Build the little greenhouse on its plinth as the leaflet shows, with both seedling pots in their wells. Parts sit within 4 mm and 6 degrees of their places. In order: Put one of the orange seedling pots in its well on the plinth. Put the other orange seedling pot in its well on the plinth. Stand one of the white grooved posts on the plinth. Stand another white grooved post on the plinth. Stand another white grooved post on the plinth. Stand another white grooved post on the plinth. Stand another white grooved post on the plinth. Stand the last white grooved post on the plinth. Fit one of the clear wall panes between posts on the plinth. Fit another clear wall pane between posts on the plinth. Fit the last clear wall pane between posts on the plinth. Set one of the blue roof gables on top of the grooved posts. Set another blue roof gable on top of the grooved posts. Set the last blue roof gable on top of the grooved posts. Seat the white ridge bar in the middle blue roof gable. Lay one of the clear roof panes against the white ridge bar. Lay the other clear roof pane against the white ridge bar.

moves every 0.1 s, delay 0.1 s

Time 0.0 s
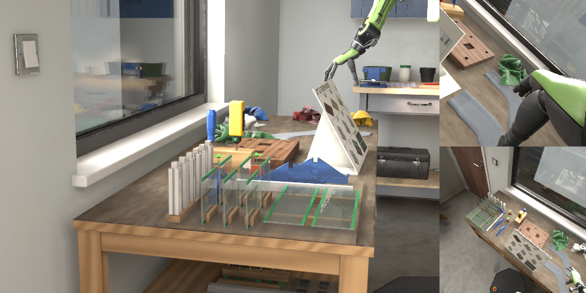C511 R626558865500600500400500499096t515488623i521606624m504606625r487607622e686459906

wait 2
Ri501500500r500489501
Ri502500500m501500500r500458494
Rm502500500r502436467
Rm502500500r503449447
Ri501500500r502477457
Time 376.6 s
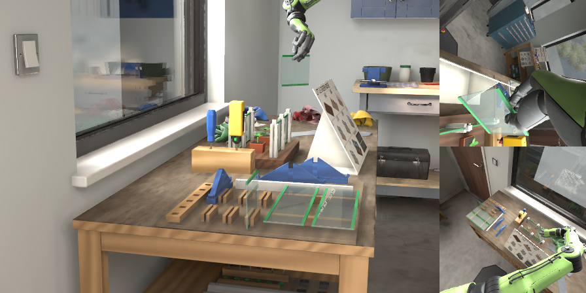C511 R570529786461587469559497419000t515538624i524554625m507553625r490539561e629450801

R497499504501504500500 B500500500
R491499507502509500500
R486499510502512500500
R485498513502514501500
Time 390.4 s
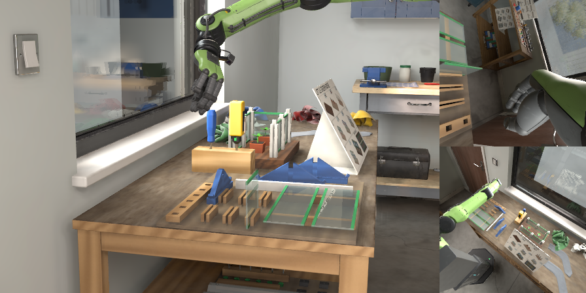C511 R491550608457587477542497409016t515532624i524562625m507562625r490540566e563479652

hold
hold
hold
hold
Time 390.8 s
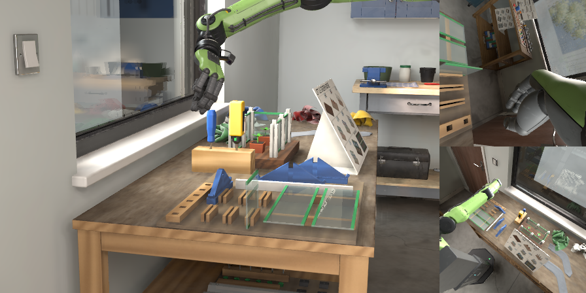C511 R491550608457587477542497409016t515532624i524562625m507562625r490540566e563479653

hold
hold
hold
R505500496501495500500
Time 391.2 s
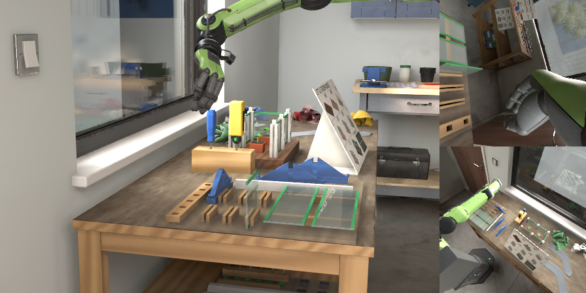C511 R491550608457587477542497409016t515532624i524562625m507562625r490540566e563479652

R511499492501490501500
R516498489501486501500
R519498488502484501500
R520498487502483501500
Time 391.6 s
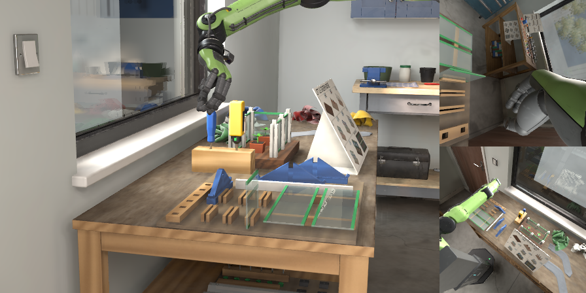C511 R497550603460587471558500419016t515532624i524562625m507562625r490540566e563477650

R521498487501483501500
R521498489500483500500
R522498490500483500500
R522499491500482500500
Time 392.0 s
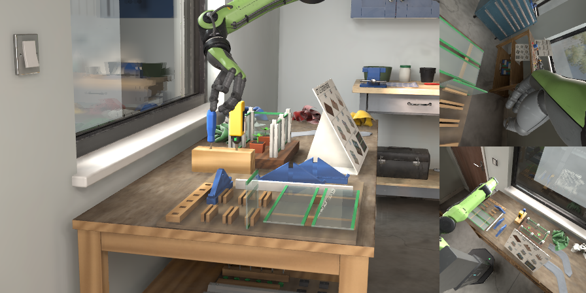C511 R507549598468587462577501436016t515532624i524562625m507562625r490540566e562475647

R522498491500483500500
R523498491500483499500
R523498492499483499500
R521498493499484498500
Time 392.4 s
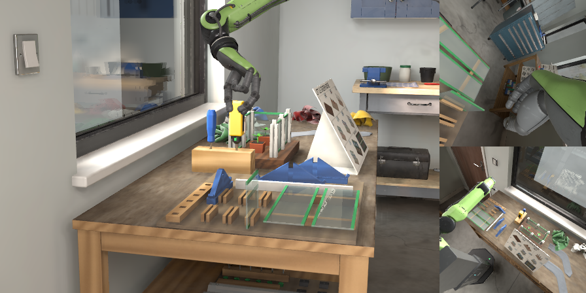C511 R515549594478587456590500456016t515532624i524562625m507562625r490540566e562473645

R520498495499486498500
R515498496499490499500
R510498498499493499500
R506499499
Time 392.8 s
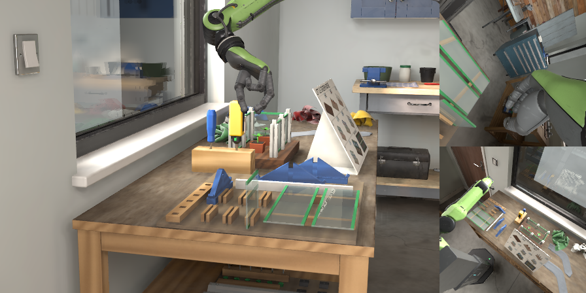C511 R523548592489586451596498474016t515532624i524562625m507562625r490540566e562471641

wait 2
R500500500
hold
R500504500e500504500
R500510500e500510500
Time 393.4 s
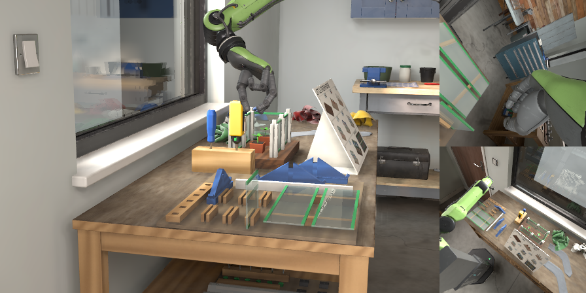C511 R524548592489587451597497474016t515532624i524562625m507562625r490540566e562472641

R500517500e500517500
R500523500e500521500
R500528500e500523500
R500526500e500523500
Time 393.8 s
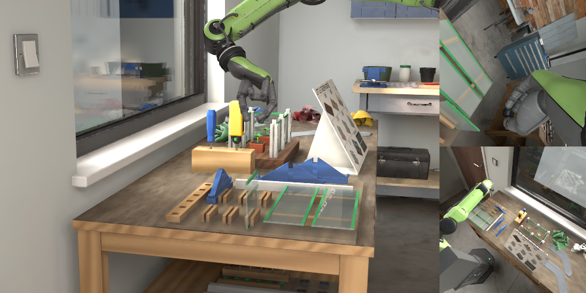C511 R524555592489587451597497474016t515532624i524562625m507562625r490540566e562478641

R499524500e500522500
R499523499e500522500
R500523499e500522500
R500522500e500522500
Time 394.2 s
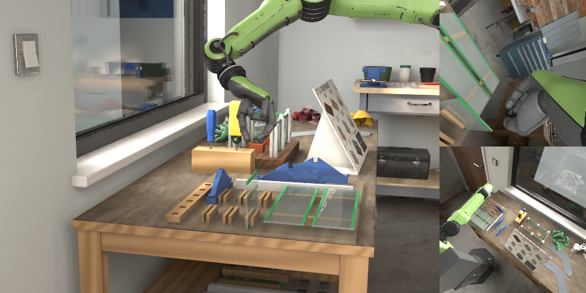C511 R524567592489586451597498474016t515532624i524562625m507562625r490540566e562490642

R499523500e500522500
R499523500e500522500
R500521499e500521499
R500515499e500519498
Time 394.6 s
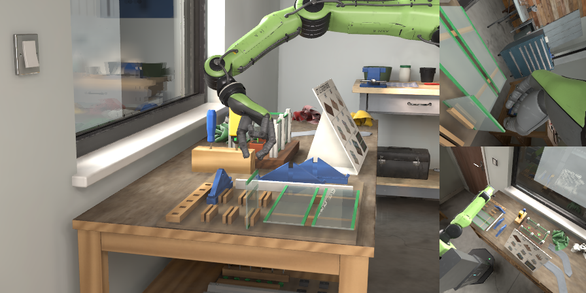C511 R524577592489587451597498474016t515532624i524562625m507562625r490540566e562500642

R499507500e500511499
R500502500
hold
hold
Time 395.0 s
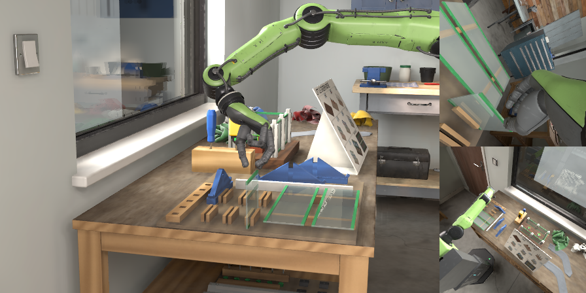C511 R523580592489587451597497474016t515532624i524562625m507562625r490540566e562503641

hold
hold
R500503500
R500510500e500510499
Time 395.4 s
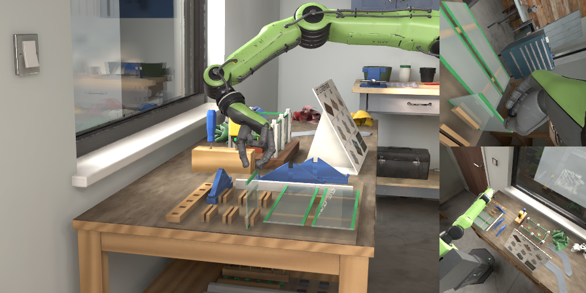C511 R524580592489587451597497474016t515532624i524562625m507562625r490540566e562503641

R500517500e500517499
R500521500e500521500
R500520500e500520499
R500514500e500515499
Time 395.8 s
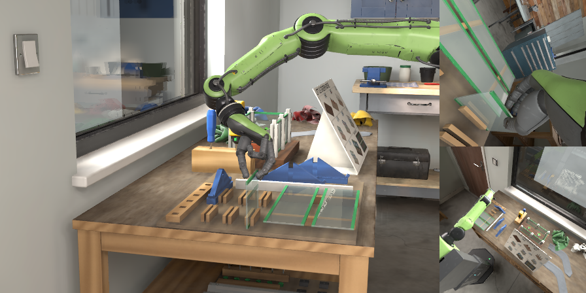C511 R524588592489587451597497474016t515532624i524562625m507562625r490540566e562510641

hold
hold
hold
hold
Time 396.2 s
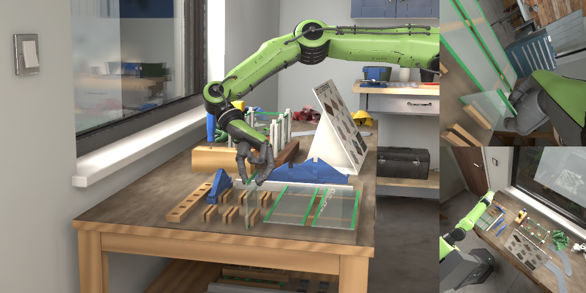C511 R524590592489587451597497474016t515532624i524562625m507562625r490540566e562513641

hold
Rt500504500i500496500m499495500
hold
Rt500504500i500495500m500495500
Rt500504500i500495500m500495500
Ri500495500m500495500
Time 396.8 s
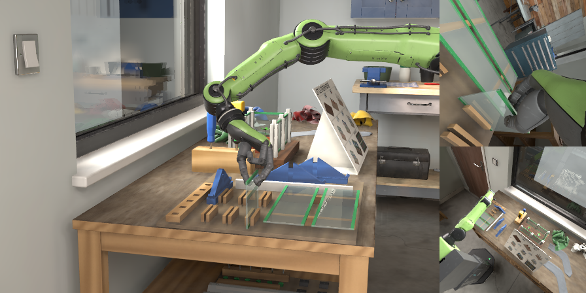C511 R524590592489587451597497474008t515535624i524558625m506558625r490540566e562513641

Rt500504500i500495500m500495500
Rt500501500m500499500
Rt500504499i499499499m500499499
Rt501509496i499497498m500497497r500500497
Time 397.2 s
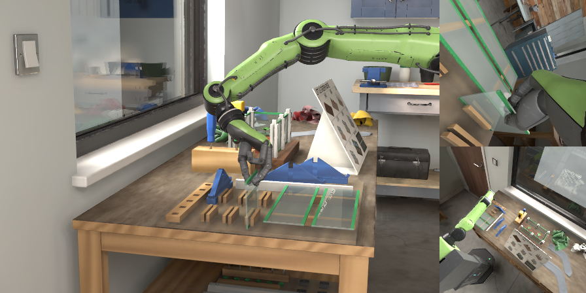C511 R524590592489587451597497474002t515537625i524553626m506554626r490540566e562513641

Rt501510496m500496497
Rt501510497i499495499m499495498r500500497
Rr500500497
Ri499495498
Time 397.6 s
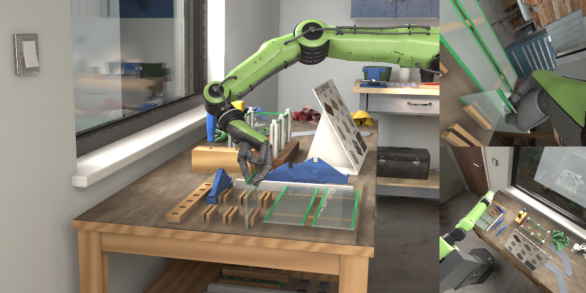C511 R524590592489587451597497474000t515539624i524554626m506554625r490540563e562513641

Rt501509497m500495498r500500497
hold
Rr500499500
hold
hold
Rr500499501
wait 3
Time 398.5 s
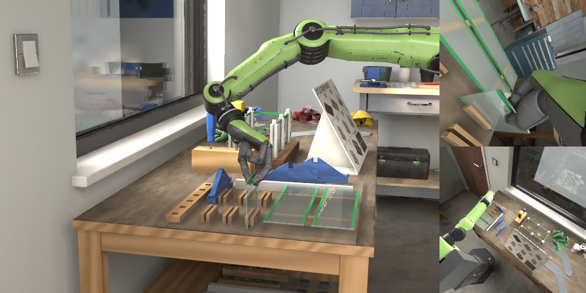C511 R524590592489587451597497474000t515539624i524553625m506553625r490538561e562513641

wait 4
R500496500e500496499
R500491500e500491499
R501485500e500485500
R501480500e500480500
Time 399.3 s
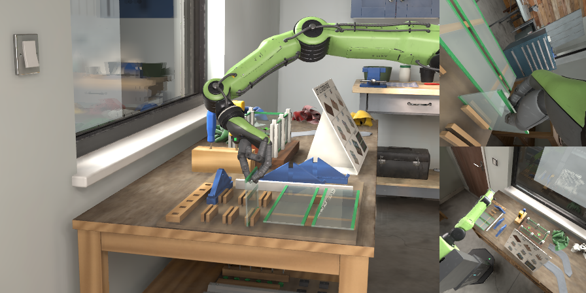C511 R523587592489587451597497474000t515539624i524553625m506553625r490538561e562510641

R501476500e500478499
R501473500e500477499
R501472500e500476498
R501473500e500477499
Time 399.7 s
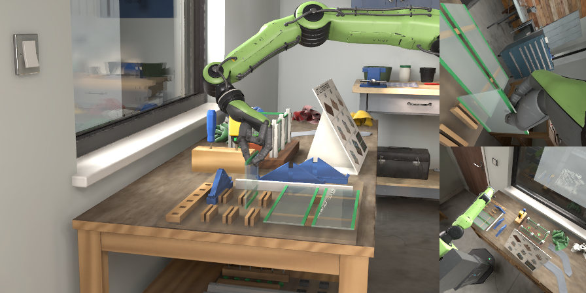C511 R523577592490587451597497474000t515539624i524553625m506553625r490538561e562502641

R501476500500500501500e500477499
R501477500e500478500
R502476500e500478499
R501476500e500478500
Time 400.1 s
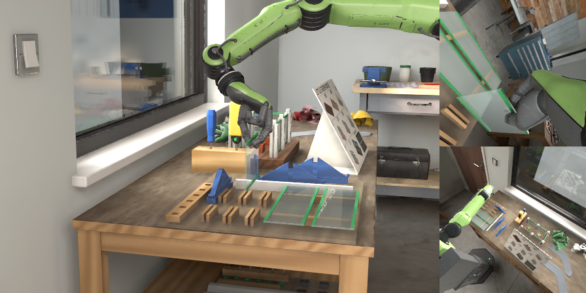C511 R523565592490587451597497475000t515539624i524553625m506553625r490538561e562490641

R501477501e500478500
R501476501e500478500
R502477500e500478500
R501477500e500478499
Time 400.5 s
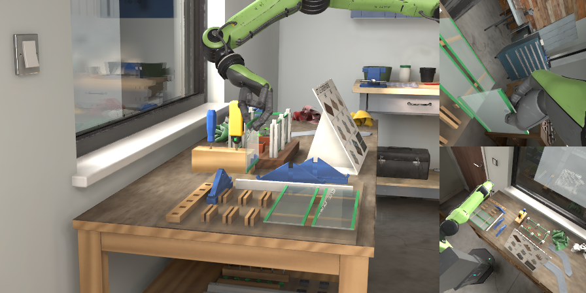C511 R523555592490586451597497475000t515539624i524553625m506553625r490538561e562480641

R501477500e500478500
R501476500e500478500
R502477500e500478500
R501477501e500478500
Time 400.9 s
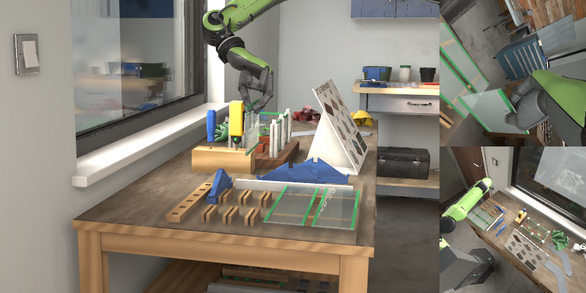C511 R523546592490586451597497475000t515539624i524553625m506553625r490538561e562470641

R501480501e500478500
R501484500e500481500
R501490500e500488500
hold
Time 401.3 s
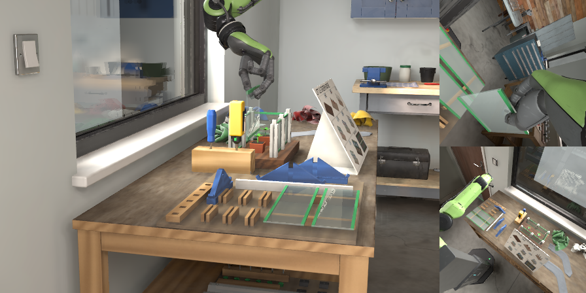C511 R524539592489586451597497475000t515539624i524553625m506553625r490538561e562462641

hold
hold
hold
hold
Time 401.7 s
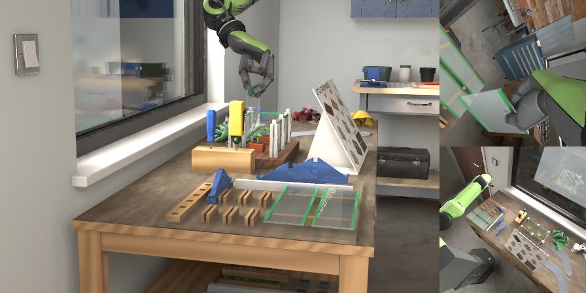C511 R524539592489586451597497475000t515539624i524553625m506553625r490538561e562462641

B499500500
B493500499
B481500498
B468500497
B456500496
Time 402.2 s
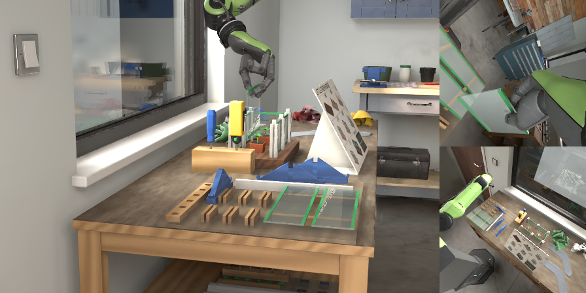C511 R525539596489587451597497474000t515539624i524553625m506553625r490538561e564462649

B446500495
B440500495
B438500495
B439500494
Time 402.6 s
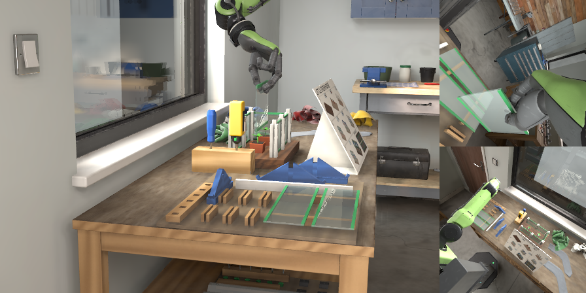C511 R531539618489587451596497473000t515539624i524553625m506553625r490538561e570462667

B442500494
B448500495
B459500496
B471500497
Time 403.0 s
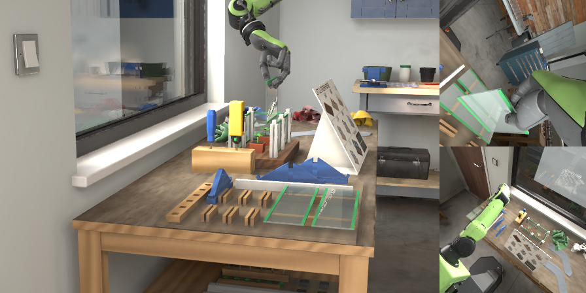C511 R540539647488586451596497472000t515539624i524553625m506553625r490538561e579462697

B484500499
B492500499
B488500494
B475501485
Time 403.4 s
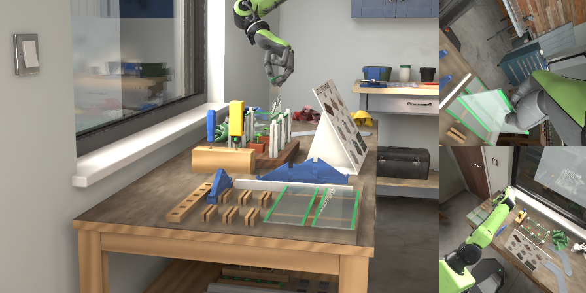C511 R541539654488586451596497471000t515539624i524553625m506553625r490538561e581462702

B462501477
R503497510 B451501471
B443502466
B439502462
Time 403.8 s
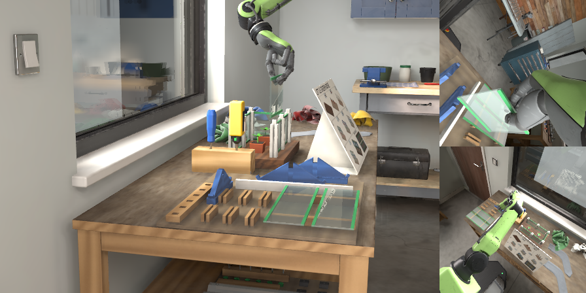C511 R546539683484587452593497464000t515539624i524553625m506553625r490538561e591462733

B438502463
B440502464
B444502466
B451502472
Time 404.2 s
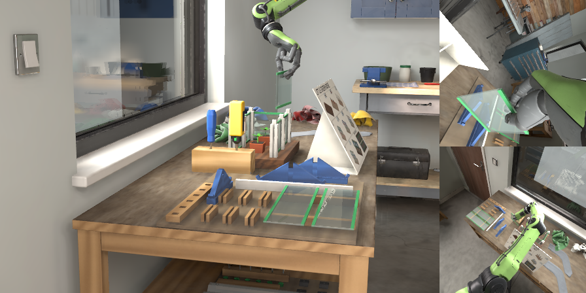C511 R556539726479586454589497454000t515539624i524553625m506553625r490538561e606462770

B462501479
B475501486
R498501493 B488501494
R498501494
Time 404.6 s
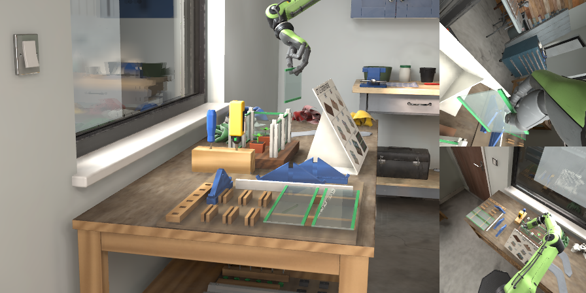C511 R565538750476586455586497448000t515539624i524553625m506553625r490538561e614462786

hold
hold
hold
hold
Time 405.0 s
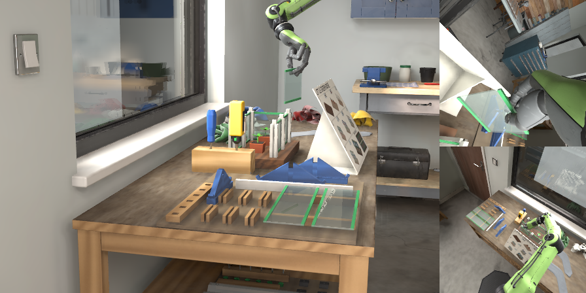C511 R564539748476587456586497449000t515539624i524553625m506553625r490538561e614462785

hold
hold
R495503497502504500500 B500500500
R491505496503509501500
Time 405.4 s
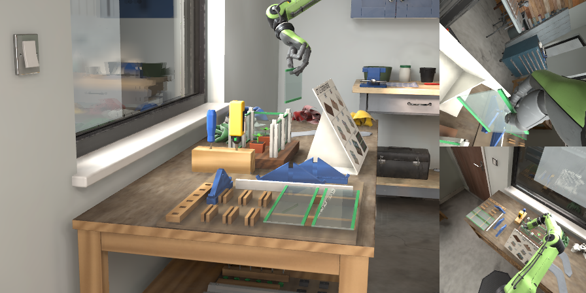C511 R564539748476586456586497449000t515539624i524553625m506553625r490538561e614462785

R488506495503513501500
R486507495504516502500
R484507494504517502500
R484507494503517501500
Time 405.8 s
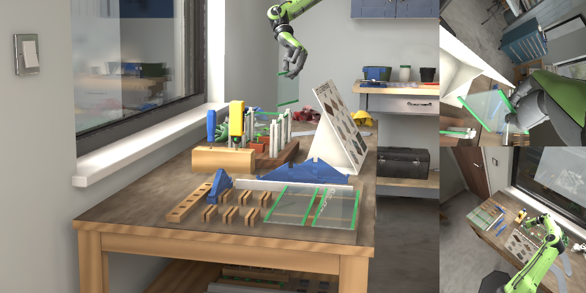C511 R558542747466588467573503432000t515539624i524553625m506553625r490538561e614461786

R484506495503517501500
R483505495502517501500
R484503495502517502500
R485503496501517502500
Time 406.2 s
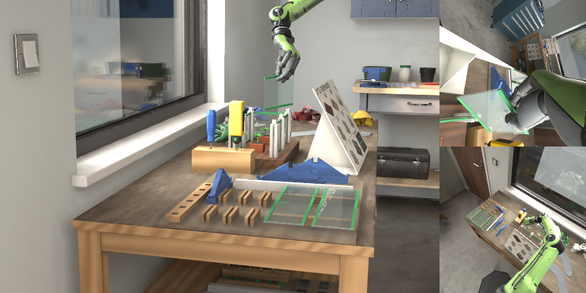C511 R551544745459589479556506417000t515539624i524553625m506553625r490538561e614461786

R485502496500518502500
R485501497499518502500
R486501497499517502500
R486500497499517502500
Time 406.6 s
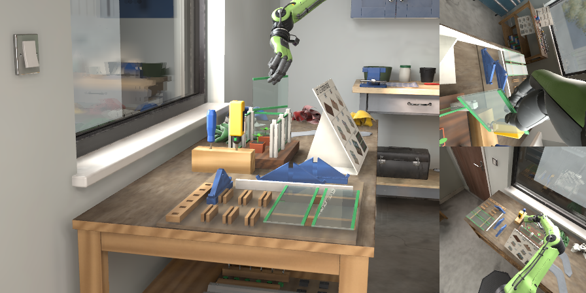C511 R544545744453588492529508405000t515539624i524553625m506553625r490538561e615461786

R486499497498518502500
R487498498497518502500
R487497498497517502500
R487496499497517503500
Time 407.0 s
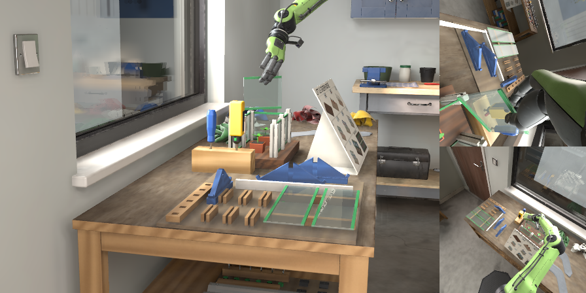C511 R538545743450587502506505400000t515539624i524553625m506553625r490538561e615461786

R488496499496516503500
R491496499496515502500
R493496499497511502500
R496497500498507502500
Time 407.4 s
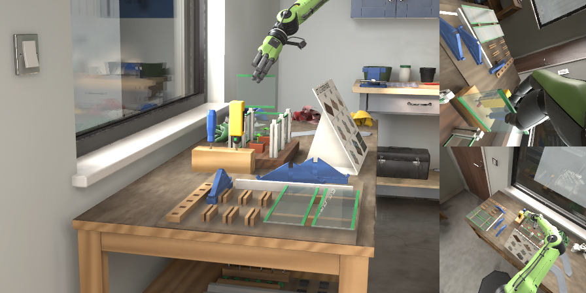C511 R533543743449585510480499402000t515539624i524553625m506553625r490538561e615460786

R498499500
R500500500499501500500
hold
hold
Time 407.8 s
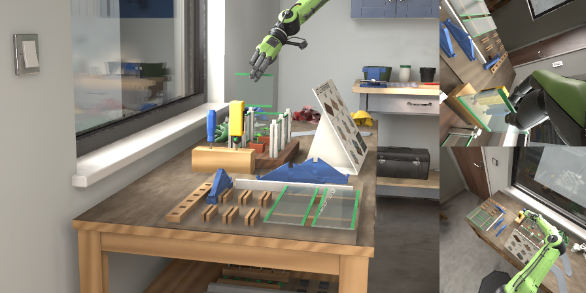C511 R532543744449585511475497403000t515539624i524553625m506553625r490538561e615460787

hold
R500504499e500505499
R500512500e500513499
R499519500e500518499
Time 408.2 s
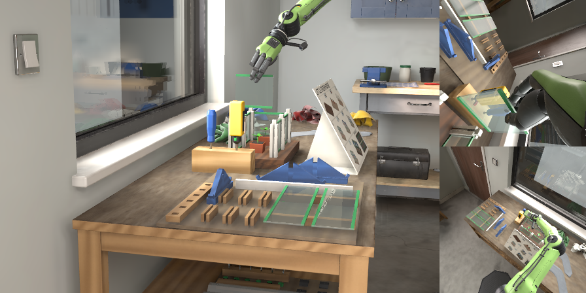C511 R532546743449585510476497403000t515539624i524553625m506553625r490538561e615463787

R499519500e500519499
R499513499e500513499
hold
hold
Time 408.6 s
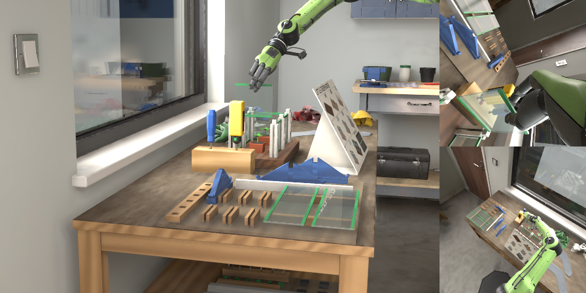C511 R532552743449585510476497403000t515539624i524553625m506553625r490538561e615469787

hold
hold
hold
R501501501
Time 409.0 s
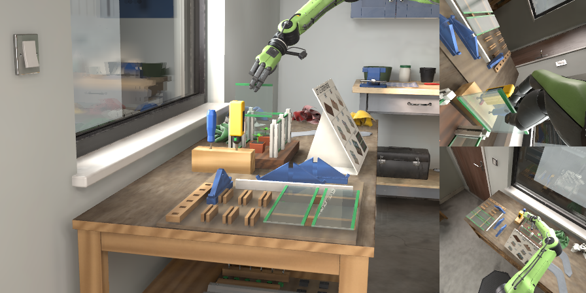C511 R532551743448585511476497403000t515539624i524553625m506553625r490538561e615469787

hold
hold
hold
R500502500
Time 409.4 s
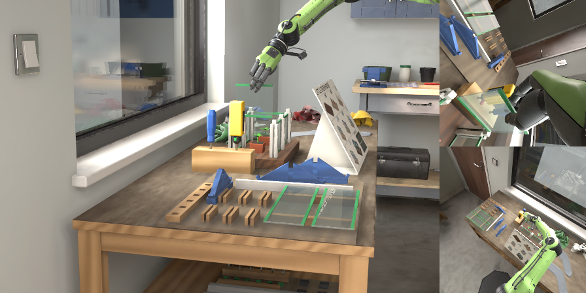C511 R532552744449585510476497403000t515539624i524553625m506553625r490538561e615469787

R500508500e500508500
R500514500e500514500
R500516500e500516500
R500511499e500511500
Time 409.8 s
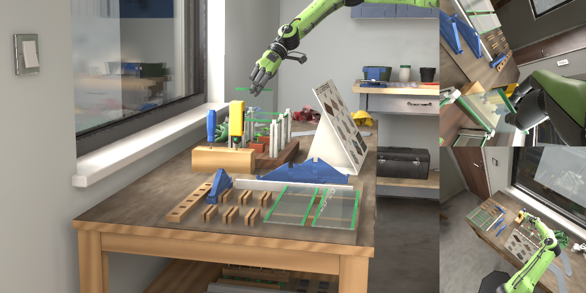C511 R532557744449585510476497403000t515539624i524553625m506553625r490538561e615474787

hold
hold
hold
hold
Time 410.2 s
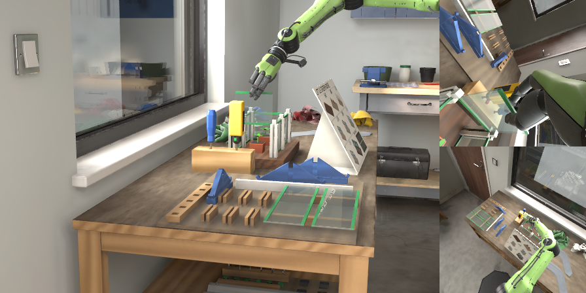C511 R532558743448585510476497403000t515539624i524553625m506553625r490538561e615475787

hold
R500502500
R500506500e500507500
R501514500e500514500
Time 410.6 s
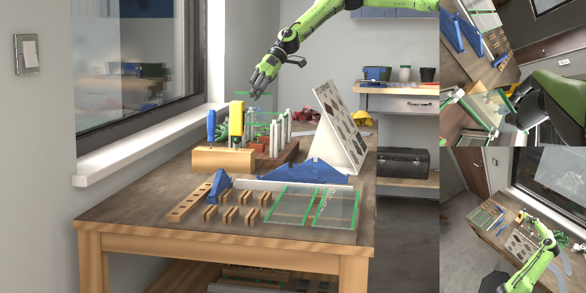C511 R532559744448585510476497403000t515539624i524553625m506553625r490538561e615476787

R500521500e500519500
R499526500e500523500
R499527499e500523500
R499527499e500523500
